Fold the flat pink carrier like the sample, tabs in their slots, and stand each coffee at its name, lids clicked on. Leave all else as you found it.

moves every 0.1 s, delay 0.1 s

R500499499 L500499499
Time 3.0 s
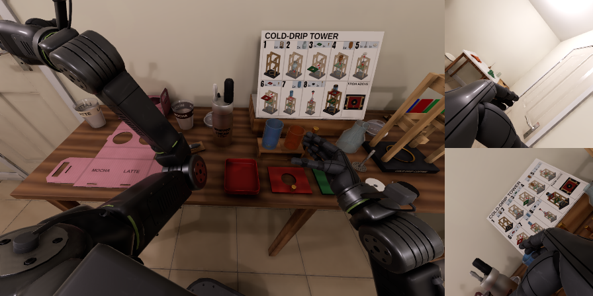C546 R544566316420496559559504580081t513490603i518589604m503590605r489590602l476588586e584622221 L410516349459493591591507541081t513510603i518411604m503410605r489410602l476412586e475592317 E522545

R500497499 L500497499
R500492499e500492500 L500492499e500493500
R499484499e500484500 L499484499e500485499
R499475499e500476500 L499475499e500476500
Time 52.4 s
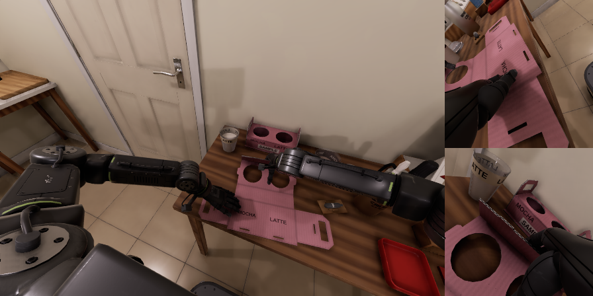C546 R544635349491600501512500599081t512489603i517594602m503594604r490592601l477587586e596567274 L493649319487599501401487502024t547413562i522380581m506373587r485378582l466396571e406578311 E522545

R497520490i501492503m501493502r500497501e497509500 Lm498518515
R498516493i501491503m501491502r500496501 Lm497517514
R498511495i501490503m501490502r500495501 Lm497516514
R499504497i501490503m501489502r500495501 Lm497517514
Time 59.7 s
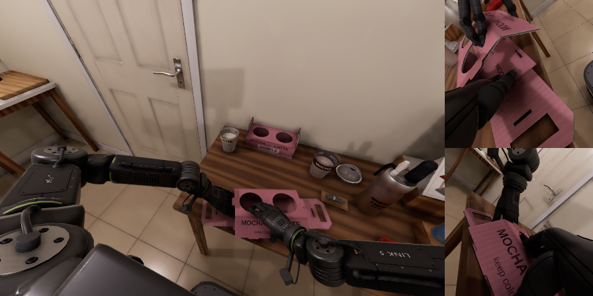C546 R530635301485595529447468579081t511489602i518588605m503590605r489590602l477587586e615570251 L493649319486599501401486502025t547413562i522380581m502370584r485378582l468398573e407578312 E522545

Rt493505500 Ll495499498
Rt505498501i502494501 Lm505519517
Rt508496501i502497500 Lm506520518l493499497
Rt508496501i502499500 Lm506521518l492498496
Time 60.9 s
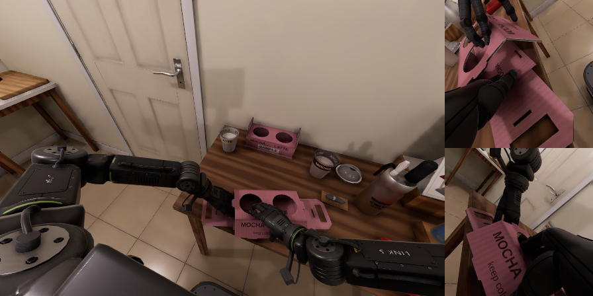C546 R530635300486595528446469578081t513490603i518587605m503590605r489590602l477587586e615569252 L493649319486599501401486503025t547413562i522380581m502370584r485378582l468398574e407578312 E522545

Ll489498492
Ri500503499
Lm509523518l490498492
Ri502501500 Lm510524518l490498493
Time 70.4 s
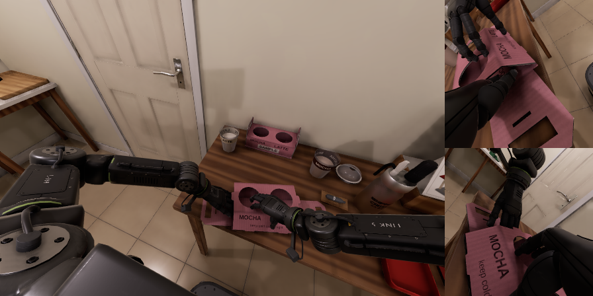C546 R531637309483596524434471570080t513490603i519575608m503590605r489590602l476587586e612560259 L493649320488599501401488502025t547413562i522380581m503370585r485378582l467399574e406578311 E522545

Ri501506499 Lr501500499
Ri500502500 Lm502528520
Ri499506499
Ri499507498 Lr500499499
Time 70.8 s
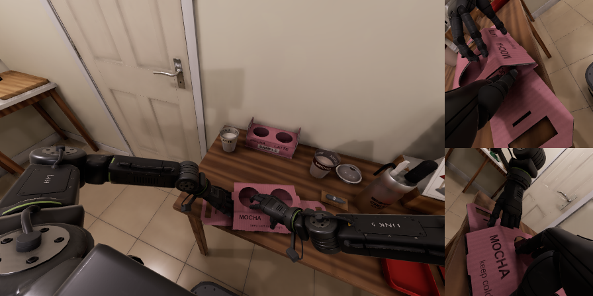C546 R531637309483596524434471570081t513490603i519580607m503590605r489590602l477587586e612560260 L493649320488599501401488502025t547413562i522380581m504371585r486380583l467399574e406578311 E522545

Ri500507498
Ri501506498 Lm501527520r499499500
Ri502506498
Ri503506498
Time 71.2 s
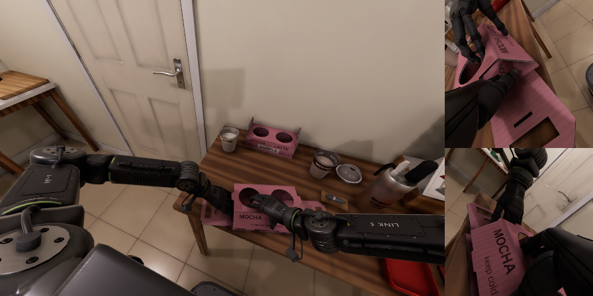C546 R531638309483596523434472569081t513490603i519586605m503590605r489590602l476587586e611560260 L493649320488599501401488502024t547413562i522380581m504372586r485378582l467399574e406578311 E522545

Ri503505498
Lr500500499
Ri501499500 Lm501526520
Ri499497501 Lr500500499
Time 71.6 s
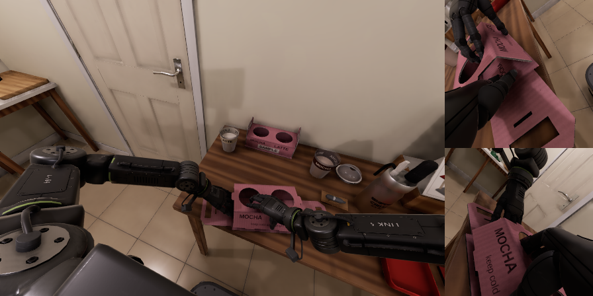C546 R531638309483596523434472569081t513489603i521588605m503590605r489590602l477587586e611560260 L493649320488599501401488502024t547413562i522380581m504371586r485378582l467399574e406578311 E522545

Ri497496501 Lr501500500
Ri496497501 Lr500500501
Ri496498500
Ri498501500
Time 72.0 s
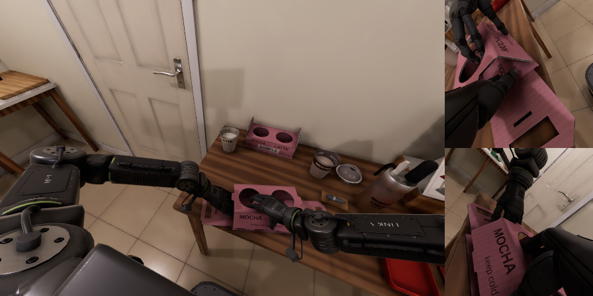C546 R531638309483596523434472569081t513489603i517583606m503590605r489590602l477587586e611560260 L493649320488599501401488502025t547413562i522380581m504371586r485378582l467398574e406578311 E522545

R500500499500499500500i501502499 Lr500500499
R500499498500497500500i502499500 Lm500526519r500501500
R501499496500494500500i502499501
R501499497500494500500i502497501
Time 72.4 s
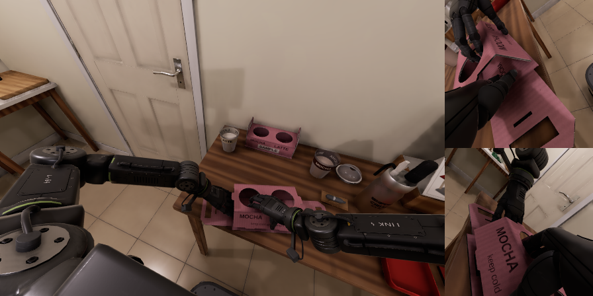C546 R531638308483596522432472568081t513489603i518584606m503590605r489590602l477587586e612559259 L493649320488599501401488502024t547413562i522380581m504371586r485379582l467398574e406578311 E522545

Ri503497501 Lr500499500
Ri503497501
Ri503497501
Ri501497501 L500500500500500500500
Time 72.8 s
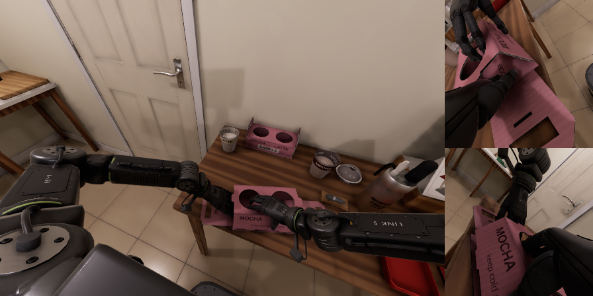C546 R531637308482596522430472565081t514489603i521583606m503590605r489590602l476587586e612559259 L493649320488599501401488502024t547413562i522380581m504371586r485378582l467398573e406578311 E522545

Ri499497501
Ri497499500 Ll500500499
Ri497502499 Lm500523515
Ri497504498
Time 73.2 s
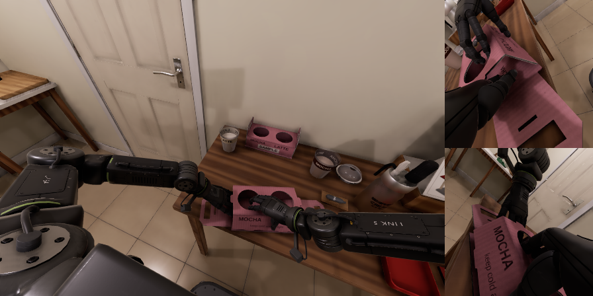C546 R531637308482596522430472565081t513489603i519582607m503590605r489590602l477587586e612559259 L494648320491600501400491502021t547413562i522380581m504378592r485378582l467399574e405578310 E522545

Ri498506498 Lm500521513l501500500
R500500499500499500500i500505498 L496506499m499519512l500497497
R500500499500498500500i502505498 L496509499m499517511
R500499498500495500500i503504499 L496511499m499516511
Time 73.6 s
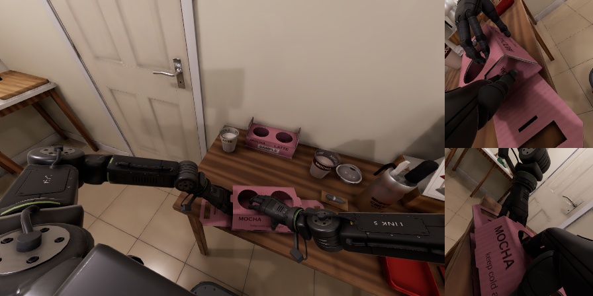C546 R531637308482596521429472565081t513489603i517585606m503590605r489590602l476587586e612559259 L494648320491600501400491502021t547413562i522380581m504378592r485378582l467398573e405578311 E522545

R500498497500491500500i504505498 L496510500m500516511
R500498496500488500500i504505498 Lm500514511
R500498495500487500500i504502499 Lm500513510l500500499
R501498495500488500500i503500500 Lm499512510
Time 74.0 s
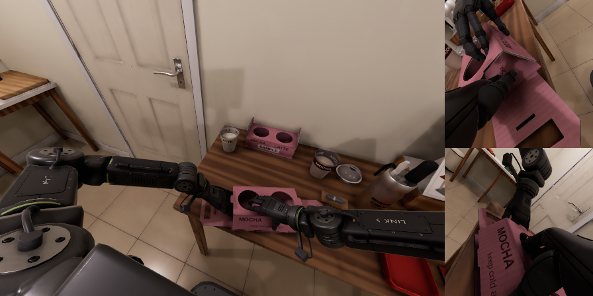C546 R532637307480596519422472556081t514489603i520587605m503590605r489590602l477587586e612557259 L494649320493600502400493502023t547413562i522380581m504375590r485378582l467397572e405578310 E522545

R501498495500489500500i502499500 Lm499512510l500502502
R500499495500491500500i501498501 Lm499511509l498499499
R500500497i500498501 Lm499510509
Lm499510509l497498497
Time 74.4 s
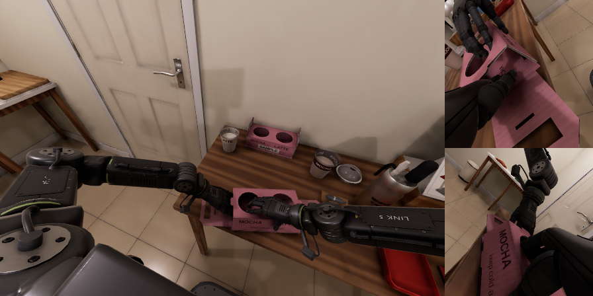C546 R532636306478596517417472548081t515489603i519586605m503590605r489590602l477587586e613556259 L494649320493600502400493503023t547413562i522380581m503374589r485378582l469397573e405578310 E522545

Lm500509508l497499497
Ll496499498
Lm500509508l496499497
R501500499499499500500 Lm500508508l496499497
R501500500497498501500 Lm500508507l496500497
R501500500494496502500 Lm500507507l495500497
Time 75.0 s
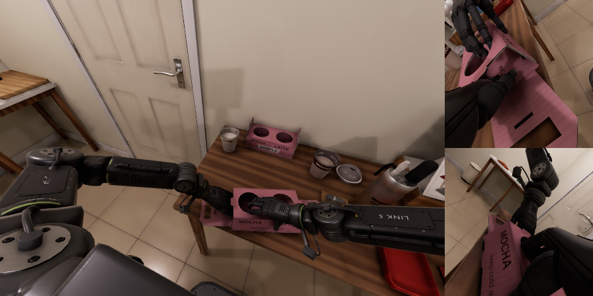C546 R532636306477596516416472548081t515489603i519585606m503590605r489590602l477587586e612556259 L493650320492600502400492503024t547413562i522380581m503373587r485378582l468397572e405578310 E522545

R501500500492493503500 Ll495500496
R501500501490491503500 Ll495499496
R501499501490489502500 Lm501507507l495499495
R501499501491488502500 Lm501507507l494498494
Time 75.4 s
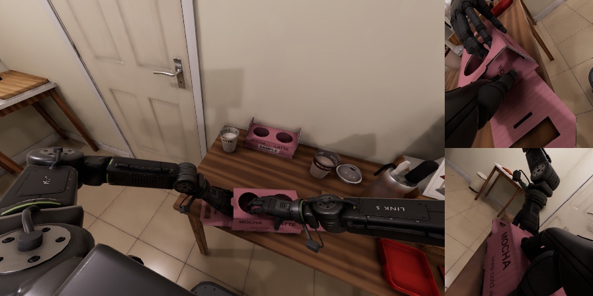C546 R532637306473596503414474543081t516489603i518585605m503590605r489590602l477587586e610554262 L493650320492600502400492503024t547413562i522380581m503372586r485378582l468396569e405578310 E522545

R501499499494488501500 Ll494500498
R501499499497490501500i503501500
R501499498499493500500 Ll494500500
R500500498i504500500 Lm502507507l494500501
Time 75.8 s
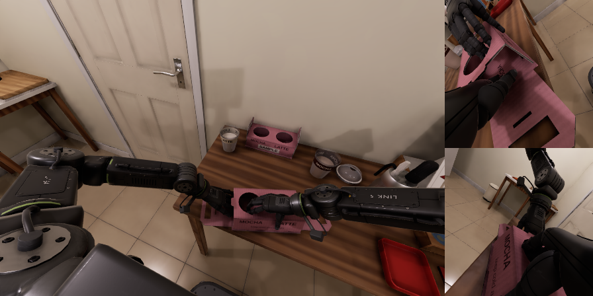C546 R532636306472596495410475536081t518489603i515586605m503590605r489590602l477587586e608552264 L493650319492600502400492503024t547413562i522380581m502371586r485378582l467396568e405578310 E522545

Ri503498501
Ri503497501 Lm503507507l494501501
Ll493501501
hold
R500500498503499500500 Ll493502501
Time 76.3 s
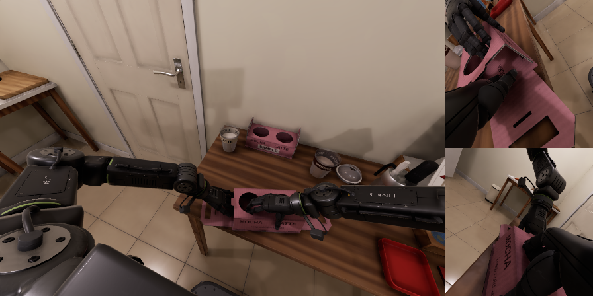C546 R532636305472596495410476535081t518489603i514585605m503590605r489590602l476587586e608552265 L493650319492600502400492503024t547413562i522380581m503371586r485378582l467395570e405579310 E522545

R500500498507500499500
R500500498511501498500 Lm504507507
R500500497514502498500
R499500497514502498500 Lm504506507l492502501
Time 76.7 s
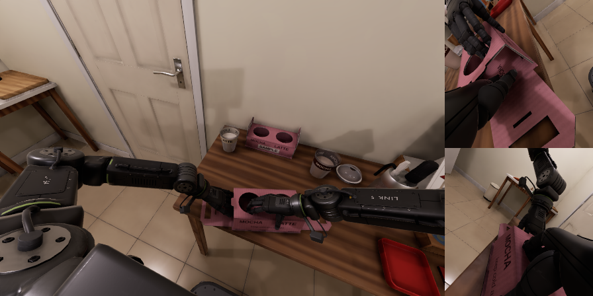C546 R532636306474596502410474535081t518489603i514585605m503590605r489590602l476587586e610553262 L493650319492600502400492503024t547413562i522380581m503372586r485378582l467396570e405578310 E522545

R499500497513501498500
R500500498509500499500i503497501
R500500498506500499500 Lm505507507l492503502
Lm505508507
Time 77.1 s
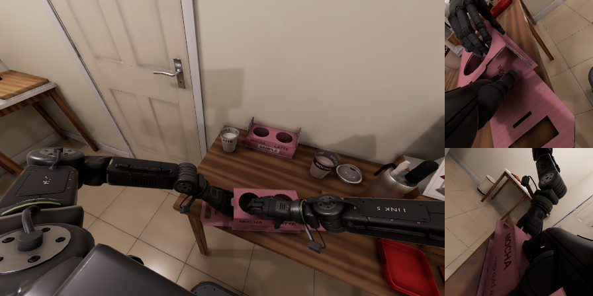C546 R532636306476596515410472534081t517489603i514584605m503590605r489590602l476587586e612556259 L493650319492600502400492503025t547413562i522380581m503371586r485378582l467396570e405579310 E522545

Ri503497501
Lm505506506l492504502
Ll491504502
R500500499500498500500
R500500498500497500500 Lm506506506
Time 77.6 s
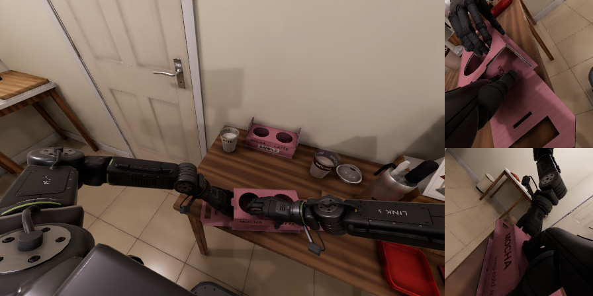C546 R532636306476596517410472534081t517489603i514583606m503590605r489590602l476587586e612556259 L493650320492600502400492503024t547413562i522380581m503372586r485378582l467396570e405579310 E522545

R500499498501496500500 Lm506505506
R500499497501495500500
R500499497501495500500 Lm506505505
Lm506509508l490504503
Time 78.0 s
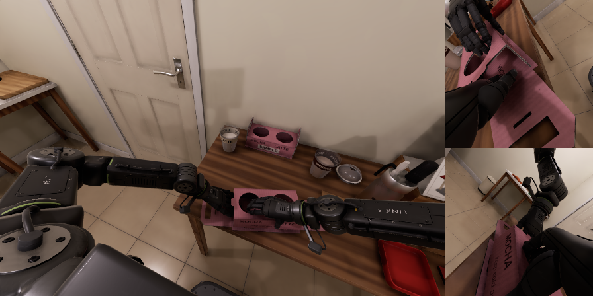C546 R532636305475596516409472531081t517489603i513583605m503590605r489590602l477587586e612556259 L493650319492600502400492503024t547413562i522380581m503371586r485378582l467396570e405578310 E522545

Lm507509508
Lm507505504
Lm507504503
Lm507503502l490504502
Lm507504502l489505502
R500501498 Lm507504501
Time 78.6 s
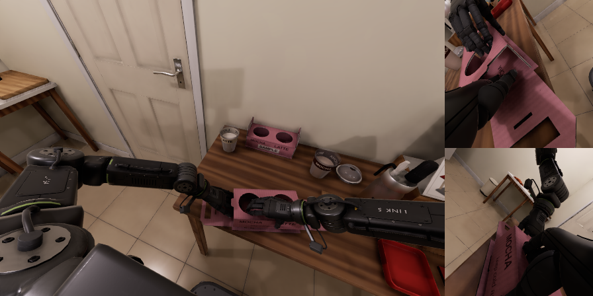C546 R532636305475596515409471530081t517489603i513583605m503590605r489590602l476587586e612556260 L494650319492600502400492503024t547413562i522380581m503373588r485378582l467397572e405578310 E522545

R500502498 Lm508504501l489504501
R500504498 Lm508505503
R500505498 Lm507501500
Lm507504504
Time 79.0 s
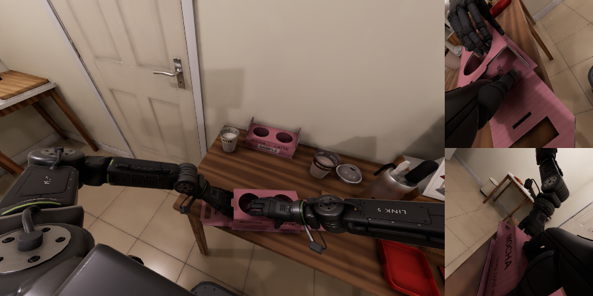C546 R532637305475596515409471530081t517489603i513583605m503590605r489590602l476587586e612556259 L493650319491600503400491503024t547413562i522380581m504372584r485378582l467397571e405579310 E522545

R500503498 Lm506501501
Ri503497501 Lm504505506l489505502
hold
Lm504505507l489504502
Lm503505507
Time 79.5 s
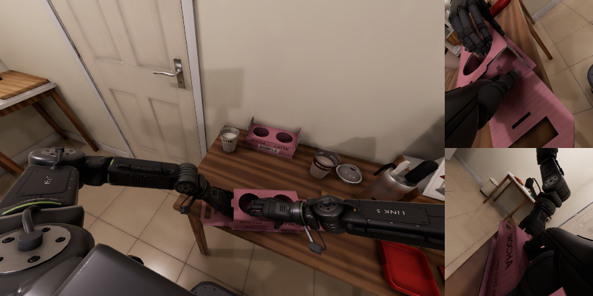C546 R532638305475596515409471530081t517489603i512584605m503590605r489590602l476587586e612557260 L493650319491600503400491504025t547413562i522380581m506371584r485378582l466397571e406579311 E522545

L498503503l489503501
R499501501500501500500 L499502506499500503500m503506507l489504502
R497500502500504500500 L499500511499503503500m502506507
R494500504501508500500 L499500517499507504500
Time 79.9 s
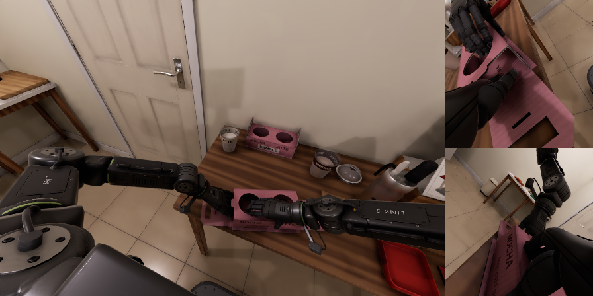C546 R532638305475596515409471531081t516489603i512584605m503590605r489590602l476587586e612557260 L493650320491600502401491505025t547413562i522380581m505371585r485378582l466397572e406578311 E522545

R492500504501510499500 L498501522499510504500m502506506
R490500505501513499500 L499502526499512503500m503505505
R490500505501514499500 L500502527499513503500m503505505
R490500504501514500500 L501502527499513502500m503506506l491503500
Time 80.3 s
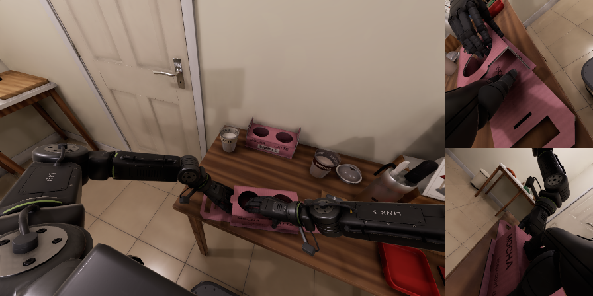C546 R529638307478596519414472543081t515489603i512583605m503590605r489590602l476587586e610558261 L493649326491599503402490518025t547413562i522380581m504371586r485378582l465398573e409578314 E522545

R491500504500512500500 L502502524500512503500
R493500502500510500500 L502502519500509502500
R495500501500507500500 L502502514500506503500
R497500500 Lm503505505l492502500
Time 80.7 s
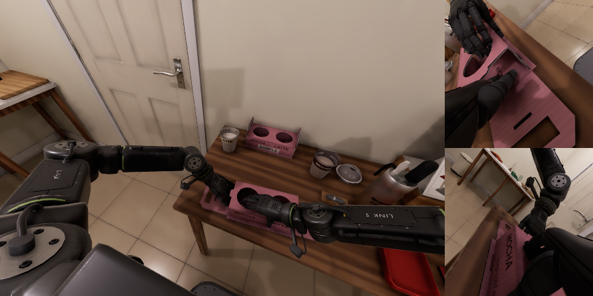C546 R527637309480596522421472555081t515489603i512583605m503590605r489590602l476587586e609559262 L494649333492600505406490532024t547413562i522380581m504372586r485378582l465398573e413578316 E522545

L500502505l492501500
hold
Ll493501500
Ll493503501
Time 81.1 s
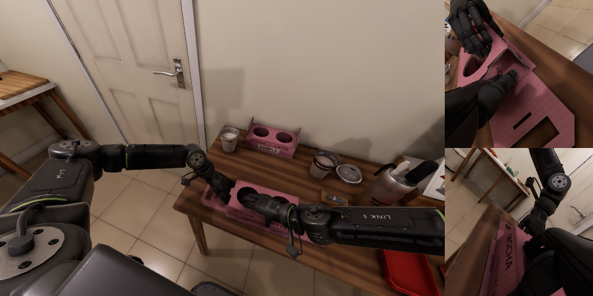C546 R527637309481596522423471557081t515489603i512583605m503590605r489590602l476587586e609560262 L494649334491599505407490535025t547413562i522380581m504371585r485378582l465398573e413578316 E522545

R499500498501499499500i502498501 Ll493501499
R499500498501500499500t499500500i502499500 L498501499500495504500l493501499
R499500499501502499500t501500500i500499500l500501500e499498502 L496501495500489506500
Rt500501500i500501500e498500502 L495500491501485508500l494501499
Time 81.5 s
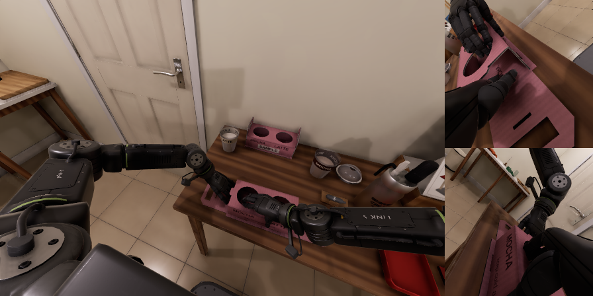C546 R527638309481596523423471558081t516489603i512583605m503590605r489590602l476587586e609560262 L494649334489599504406489532025t547413562i522380581m504371585r485378582l465397572e413578316 E522545

Rt499500500 L493500489501482509500
R500500499500501500500t499500500 L494497491501485509500m502507507
L496494494500490507500m501507508l500500501
L496490498l505499500
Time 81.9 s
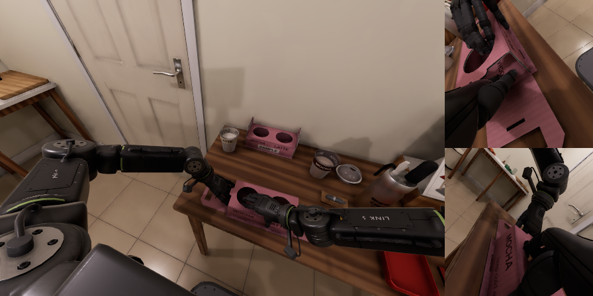C546 R526638309482596523424471559081t515489603i512585605m503591605r489590602l476588586e609560262 L492648331482598503403482515026t547413562i522380581m507369583r485378582l460398571e411577315 E522545

R500500499 L495488500m499507509
R499500499500503499500i500499500 L491488502m498507508l504500500
R499499499500508499500 L487489504m498505505
R499498499500512500500 L483490505m498500499
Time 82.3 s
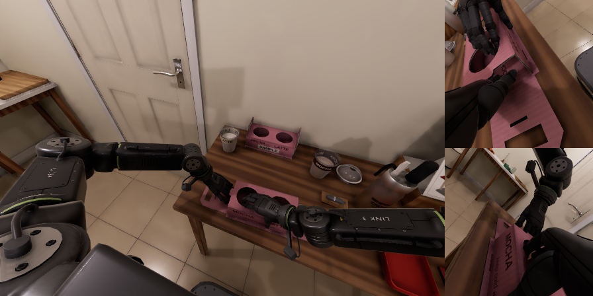C546 R526638309483596524426472561081t515489603i512584605m503591605r489590602l476588586e609560262 L490645331480598502403480514022t547413562i522380581m505377593r485378582l466399574e409575314 E522545

R499497499500515500500e498505502 L481491506m499497496
R500492499500512500500t499500500i502504499l500501500 L475489508m499494494
R501485499i502505499 L466484512m500495495
R504475499501503500500t498500500i504505499 L462479513
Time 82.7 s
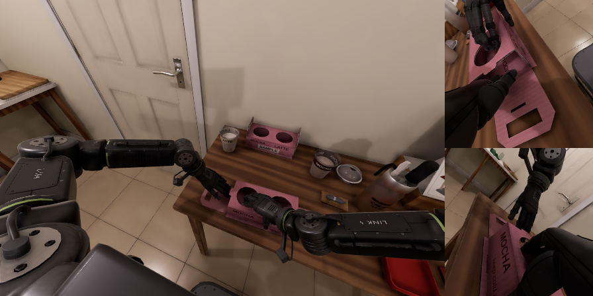C546 R526635309486596525435472571081t514489603i514587605m503590605r489590602l476588586e609560263 L482641334480598502403479514024t547413562i522380581m504372587r485378582l467399574e403571311 E522545

R506467499i504502500 L466475511
R511463500e507462492 L481478507499502496500
R515462501e507459489 L499485503498504491500e494493496
R517462501 L512492501497506486500
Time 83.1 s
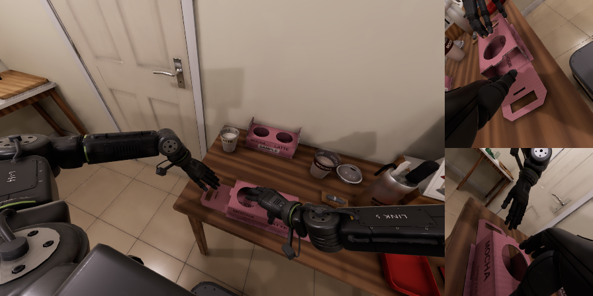C546 R530624309487595527436471571081t513489603i517589604m503590605r489590602l477587586e611549260 L474633337484599502403484516025t547413562i522380581m504371586r485378582l466399574e398566307 E522545

R518462502 L518496499496507483500
R515470501 L520498499496508481500
R509481500 L520498499497508481500
L516498499498506485500
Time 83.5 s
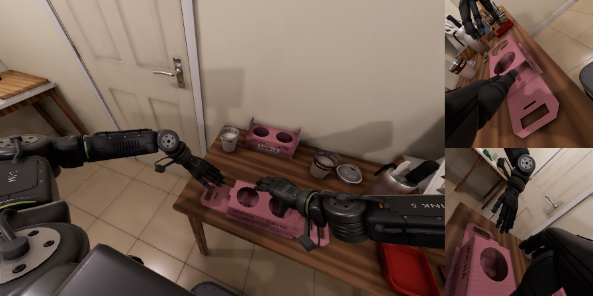C546 R534613310486595526436471571081t513489603i518589604m503590605r489590602l477587586e613538255 L481633337504600498403504525025t547413562i522380581m504371586r485378582l466399574e398568307 E522545

L510499499499503491500
hold
hold
hold
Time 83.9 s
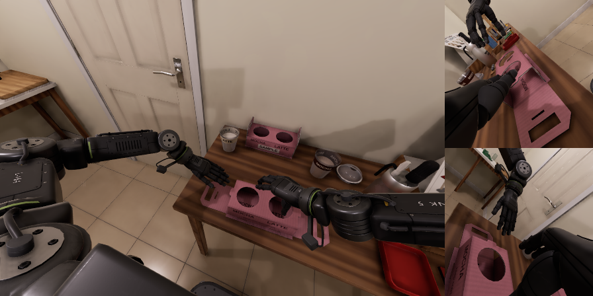C546 R535613310487596526436471571081t513489603i518589604m503590605r489590602l477587586e613538254 L483632337512599497405512527025t547413562i522380581m504371586r485378582l466399574e399569308 E522545

L500499499
R500500499
hold
R501500501
R502500504501501499500e502504500
R505500510502502497500e502512500
R509501515503504495500e505520498
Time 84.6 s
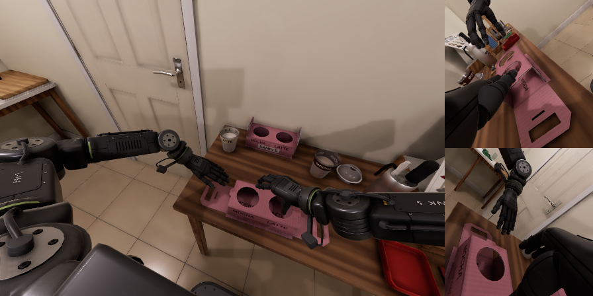C546 R535613312488596527436472572081t513489603i518589604m503590605r489590602l477587586e613539255 L483633337512599497405512527025t547413562i522380581m504371586r485378582l466399574e399569308 E522545

R515502519503505494500e508527494
R521504521502506492500e510533491
R528508521499506490500e511537488
R535512517496505488500e510540485
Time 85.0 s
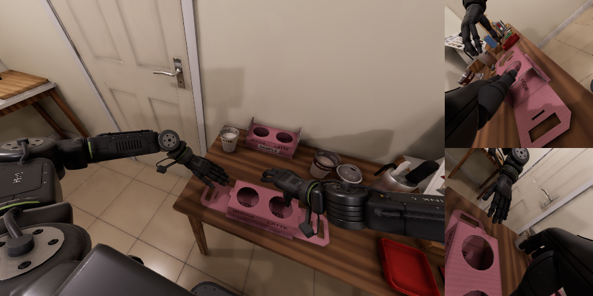C546 R540614318496595530438474574081t513489603i518589604m503590605r489590602l477587586e615546253 L483633337512599497405512527025t547413562i522380581m504371586r485378582l466399574e399569307 E522545

R542516511492503487500e510544480
R546519503488499488500e510544475
R549522494485495491500e509542471
R549522484484490494500e507539468
